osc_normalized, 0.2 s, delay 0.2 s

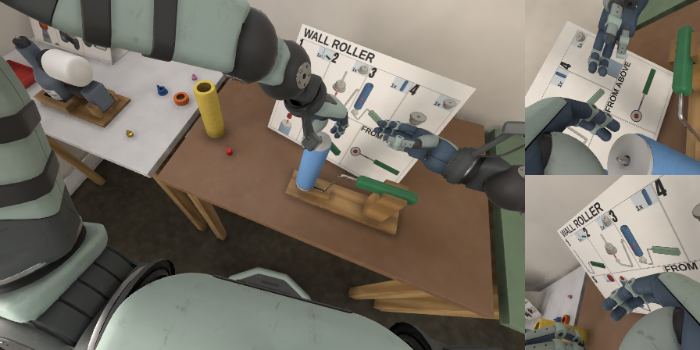R 446 -148 254, 2 100 4, 87 1 -50, 46, tips 13 10 105, 20 69 105, 6 69 106, -8 34 55. L 427 -34 228, -1 0 -100, -65 76 0, 60, tips 12 -3 105, 20 -75 105, 5 -76 105, -8 -34 53. Base. Head 13 61. Camera 117 13 597, 47 11 -87, 23 -97 0

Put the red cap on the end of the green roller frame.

[0.000, 0.000, 0.000, 0.000, 0.000, 0.000, -0.14, 0.000, 0.000, 0.000, 0.000, 0.000, 0.000, 0.000, 0.000, 0.000, 0.000, 0.000, 0.000, 0.000, -0.002, 0.093, 0.000, 0.000, 0.000, -0.49, 0.000, 0.000, 0.000, 0.000, 0.000, 0.000, 0.000, 0.000, 0.000, 0.000, 0.000, 0.000, 0.000, 0.000, 0.000, 0.000, 0.000]
